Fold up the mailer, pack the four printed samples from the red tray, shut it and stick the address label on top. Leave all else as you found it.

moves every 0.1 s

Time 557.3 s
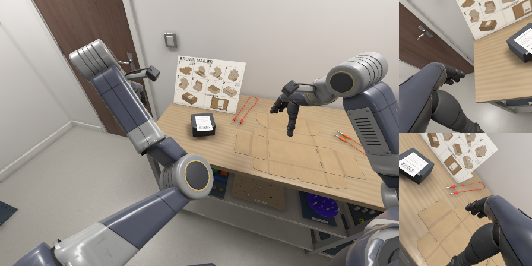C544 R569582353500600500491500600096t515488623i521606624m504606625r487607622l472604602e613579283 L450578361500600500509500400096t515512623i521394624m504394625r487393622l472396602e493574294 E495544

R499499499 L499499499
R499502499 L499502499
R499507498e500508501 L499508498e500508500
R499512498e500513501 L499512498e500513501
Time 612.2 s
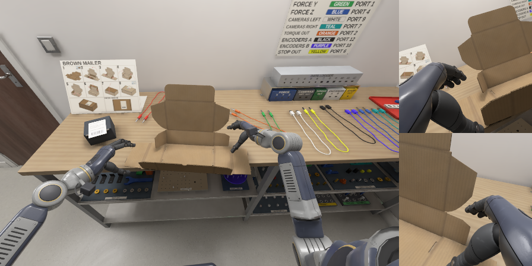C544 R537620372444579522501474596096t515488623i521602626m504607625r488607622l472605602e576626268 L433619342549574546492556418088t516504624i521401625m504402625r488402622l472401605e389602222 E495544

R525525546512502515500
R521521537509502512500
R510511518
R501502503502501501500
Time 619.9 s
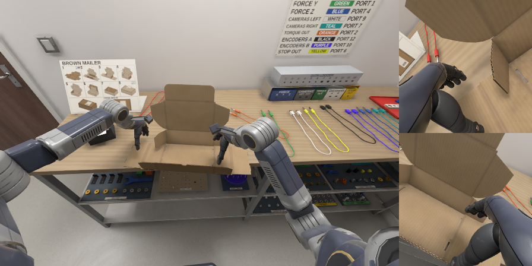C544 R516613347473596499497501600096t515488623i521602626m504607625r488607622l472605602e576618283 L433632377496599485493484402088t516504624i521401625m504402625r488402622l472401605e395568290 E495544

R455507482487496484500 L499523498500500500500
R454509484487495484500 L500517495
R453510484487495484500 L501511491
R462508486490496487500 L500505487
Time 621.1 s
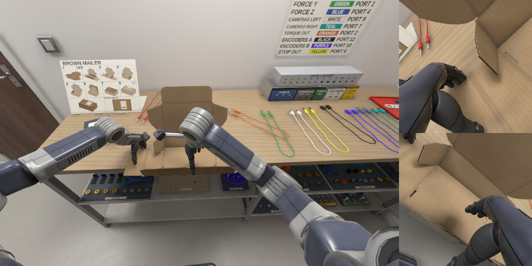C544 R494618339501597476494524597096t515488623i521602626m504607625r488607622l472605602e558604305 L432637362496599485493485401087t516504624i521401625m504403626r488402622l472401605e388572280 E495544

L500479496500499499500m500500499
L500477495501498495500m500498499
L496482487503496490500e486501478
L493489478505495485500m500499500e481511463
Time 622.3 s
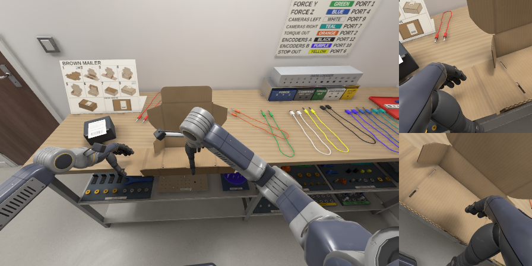C544 R494618339501597476494524597096t515488623i521602626m504607625r488607622l472605602e558604305 L428628343543590502506500400087t516504624i521401625m504402625r488402622l472401605e378585242 E495544

hold
hold
hold
R502500499
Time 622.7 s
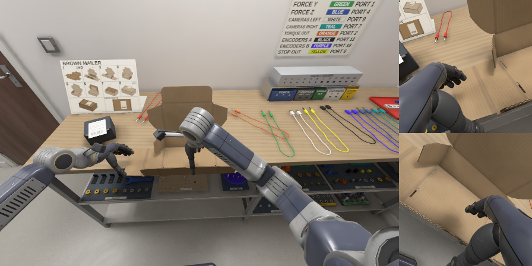C544 R494618339501597477494524597096t515488623i521602626m504607625r488607622l472605602e558604305 L428628344543590503506500400087t516504624i521401625m504402625r488402622l472401605e378585243 E495544

hold
L501499499
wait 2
Rt500509501i500495500m500492500r500492500l500495503 Lt499502500i500498500m500498500r500498500l500499499
Ri500491500m500487500r500488500l500491505
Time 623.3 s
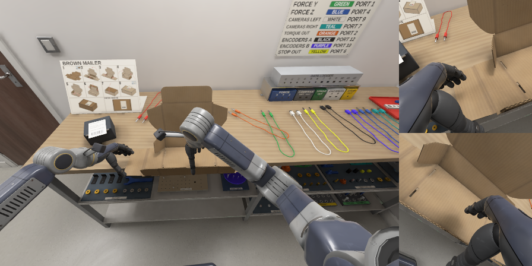C544 R494618339501597476494524597092t515493624i521597627m504602625r488602622l472602604e558604305 L428628343543590503506500400090t515506624i521400625m504401625r488401622l472401605e378585243 E495544

Rt500508501m500487500r500488500l500491504 Lr500498500l500499500
Rt500506500m500494500r500495500l500496502 Ll500499500
Rm500497500r500497500l500498501
Rt500508501m500498500
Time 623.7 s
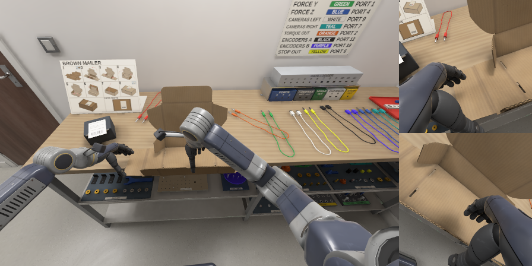C544 R494618339501597476494524597077t515501624i521592626m504593625r488594622l472595607e558604305 L428628343543590503506500400092t515506624i521399625m504400625r488399622l472399604e378585243 E495544

Rt500501500m500499500 L504502499
L510510498
R502504500501500500500 L516514498500501501500
R503514502502501500500 L518514498
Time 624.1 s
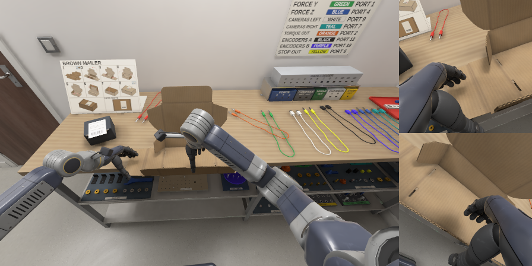C544 R495620339502597477494523597076t515501624i521592626m504592625r488593622l472594607e559605305 L432633343542591502505500400092t515506624i521399625m504400625r488399622l472399604e379588244 E495544

R503521503503501501500e509510491 L519511498500501500500
R504523504504501500500 L521507499e503505509
R503523506503501500500 L523504500e503504511
R502522507502501500500 L523502500e504505512
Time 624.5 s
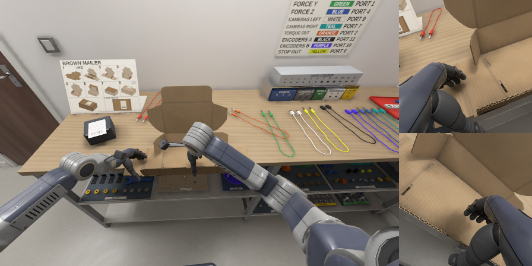C544 R495630342501598481495519598076t515501624i521592626m504592625r488593622l472594607e562609301 L441636343542591502505500400092t515506624i521399625m504400625r488399622l472399604e381590247 E495544

R502520507 L519501500
R501519506 L510500499
R501516504
R501514502
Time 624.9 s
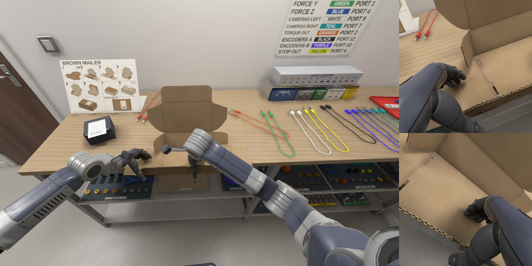C544 R495637344501598482496518598076t515501624i521592626m504592625r488593622l472594607e563612298 L445636343542591502505500400092t515506624i521399625m504400625r488399622l472399604e381591249 E495544

R501510501
R501508500
hold
R501508499t500502501m500501501
